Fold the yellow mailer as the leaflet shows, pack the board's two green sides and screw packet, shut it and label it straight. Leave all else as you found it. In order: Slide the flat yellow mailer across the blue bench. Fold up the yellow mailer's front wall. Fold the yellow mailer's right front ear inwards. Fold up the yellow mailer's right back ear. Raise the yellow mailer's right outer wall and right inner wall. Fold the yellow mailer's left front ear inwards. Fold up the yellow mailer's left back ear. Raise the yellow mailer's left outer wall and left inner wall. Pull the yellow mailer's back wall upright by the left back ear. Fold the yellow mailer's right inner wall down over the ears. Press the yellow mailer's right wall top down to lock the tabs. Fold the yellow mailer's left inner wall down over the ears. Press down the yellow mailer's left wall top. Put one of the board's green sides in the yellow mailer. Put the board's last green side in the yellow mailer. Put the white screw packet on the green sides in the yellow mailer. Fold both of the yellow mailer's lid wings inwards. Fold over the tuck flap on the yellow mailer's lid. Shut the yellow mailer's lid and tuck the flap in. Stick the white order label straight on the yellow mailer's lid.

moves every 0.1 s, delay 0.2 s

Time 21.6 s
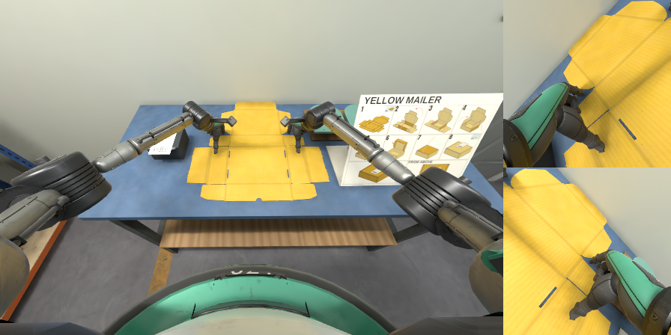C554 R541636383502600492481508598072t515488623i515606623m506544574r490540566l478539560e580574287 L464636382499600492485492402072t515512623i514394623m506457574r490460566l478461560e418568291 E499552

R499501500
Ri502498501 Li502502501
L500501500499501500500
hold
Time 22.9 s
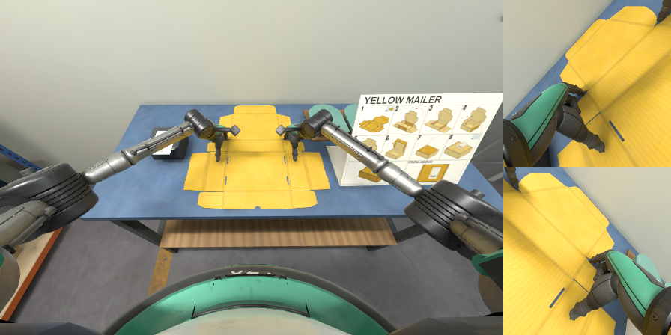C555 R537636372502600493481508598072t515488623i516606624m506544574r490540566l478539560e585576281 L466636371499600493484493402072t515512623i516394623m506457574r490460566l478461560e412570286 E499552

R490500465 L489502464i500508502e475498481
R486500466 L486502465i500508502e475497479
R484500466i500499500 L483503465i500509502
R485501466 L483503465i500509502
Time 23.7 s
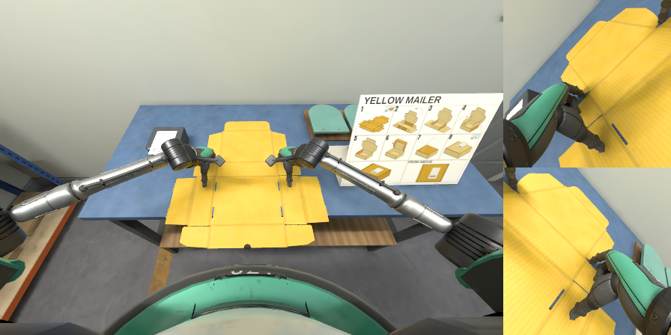C554 R527636343502600492481508598071t515488623i516604624m506544574r490540566l478539560e595580267 L457636343499600494484494401069t515512623i516400625m506457574r490460566l478461560e391568269 E499552

R501480489502495501500i500498501 L484482486500505500500i499506501
R510469497504490501500i500504499 L485469495503510499500i499497500
R514464499505486502500i500505499 L486464499505514499500i499489498
R512467498505485502500i500504499e525474496 L488468498505514499500i500487497
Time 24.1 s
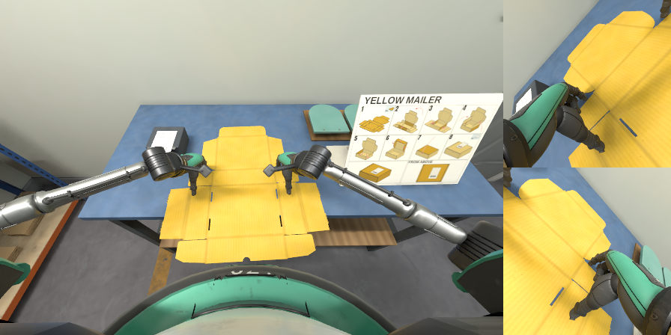C555 R526632336502600493479507597069t515488623i516600625m506544574r490540566l478539560e599580263 L452633335499600494481494402065t515512623i516408627m506457574r490460566l478461560e383563261 E499552

R507480499503490501500 L493481498503509499500
L497493500501504499500
hold
Li500499500
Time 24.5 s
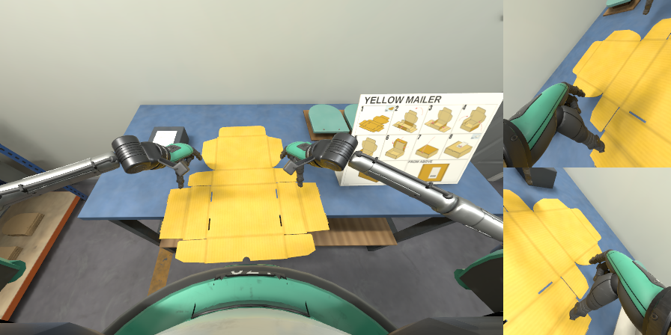C554 R530620336500600500461500592072t515488623i515606624m506544574r490540566l478539560e608571262 L447620335500600500464500407071t515512623i515396624m506457574r490460566l478461560e377553256 E499552

hold
hold
hold
B495501500
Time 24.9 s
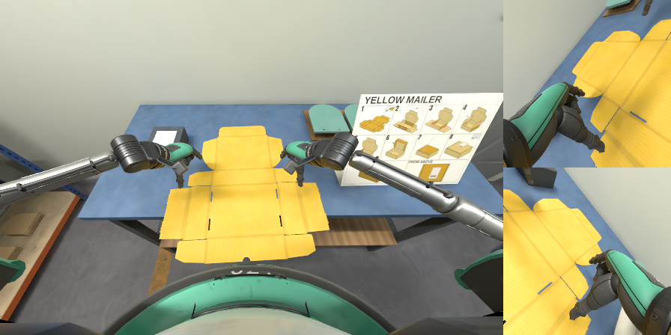C555 R530620336500600500461500592072t515488623i515606624m506544574r490540566l478539560e608570262 L447621335500600500464500407072t515512623i515394624m506457574r490460566l478461560e377553255 E499552

B483505499
R500499498 L500499498 B467510499
B455514499
B451515499
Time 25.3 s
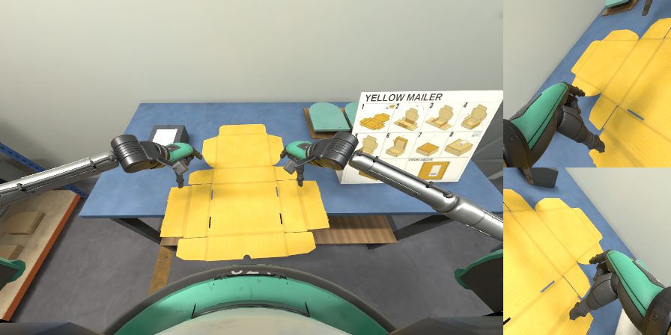C555 R530621335500600499461501592072t515488623i515606624m506544574r490540566l478539560e607570261 L447621334500600499464499407072t515512623i515394624m506457574r490460566l478461560e377553255 E499552

B457513498
B470509499
B487504500
hold
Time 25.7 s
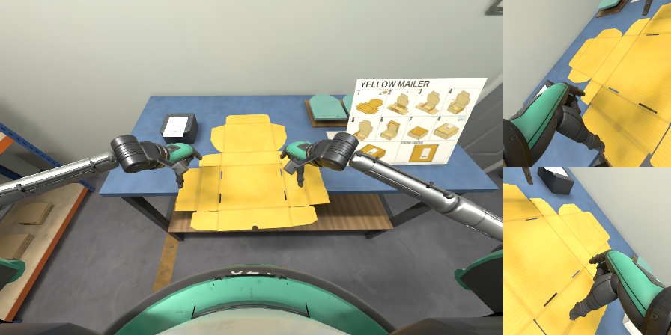C554 R530619337500600501461499592072t515488623i515606624m506544574r490540566l478539560e609571266 L447620336501600501464501407072t515512623i515394624m506457574r490460566l478461560e378553260 E499552

hold
hold
hold
hold
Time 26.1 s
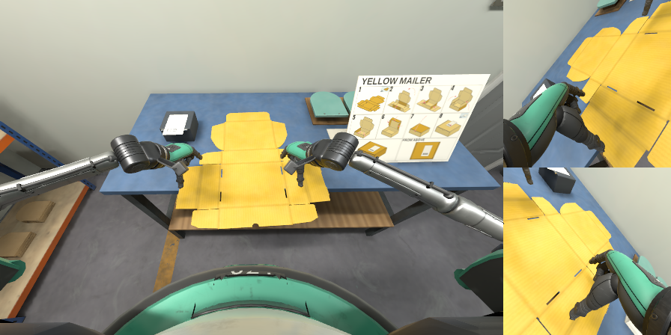C555 R530620335500600500461500592072t515488623i515606624m506544574r490540566l478539560e608570261 L447621334500600500464500407072t515512623i515394624m506457574r490460566l478461560e376553254 E499552

hold
hold
hold
hold
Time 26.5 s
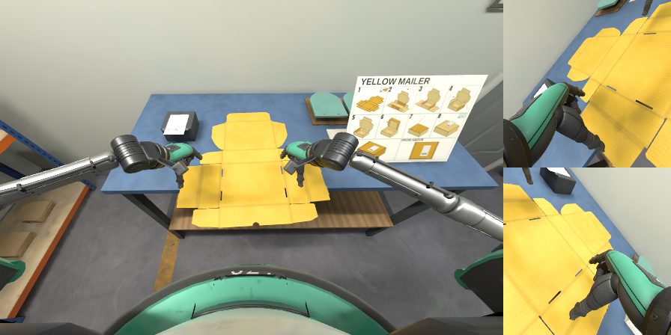C554 R530620336500600500461500592072t515488623i515606624m506544574r490540566l478539560e608570262 L447620335500600500464500407072t515512623i515394624m506457574r490460566l478461560e377553256 E499552

hold
Lt500501500i500499500m500500501
Lt500506497i501492496m499496511r500500505l501500501
Lt498514492i503486492m498473534r498492526l501500515
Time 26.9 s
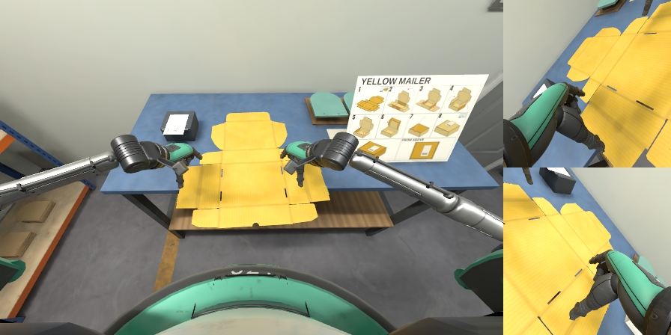C555 R530620336500600500461500592072t515488623i515606624m506544574r490540566l478539560e608570262 L447620335500600500464500407072t515512623i515394624m506457574r490460566l478461560e377553256 E499552

Lt501519487i505480487m498435538r496456548l497479541
Lt502518487i505481486m499421522r496419536l490440540
Lt500511491i503488490m500441503r499418512l489416510
Lt498505495i501493493m500473494l494436489
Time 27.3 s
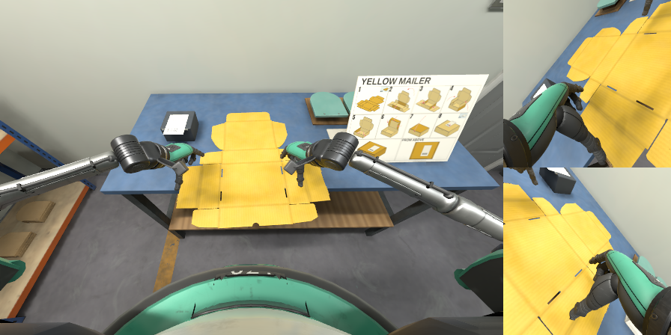C555 R530620336500600500461500592072t515488623i515606624m506544574r490540566l478539560e608570262 L447621335500600500464500407096t515528614i519380617m504417615r489441606l478456589e377553255 E499552

Lm500489495l498467479
Lt499501499r500494496l501491490
R497502492503499501500t500505501i500495501 L503502500500504500500t501501499l500495493
R491506478507496502500t500511502i500489502 L509505500500511500500r500498499
